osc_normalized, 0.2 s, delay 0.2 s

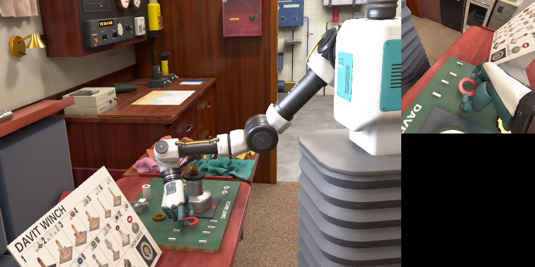R 449 -222 37, -38 10 -92, 26 97 0, 28, tips 17 18 107, 16 78 108, 6 45 63, -10 43 57, -22 41 51. Base. Camera 478 971 677, -6 -96 -28, -100 7 -4

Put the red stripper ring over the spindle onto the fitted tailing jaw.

[-0.053, -0.079, 0.214, -0.003, -0.003, -0.153, 0.73, 0.000, 0.000, 0.000, 0.000, 0.000, 0.000, 0.000, 0.000, 0.000, 0.000, 0.000, 0.000, 0.000, 0.000, 0.000, 0.000, 0.000, 0.000]
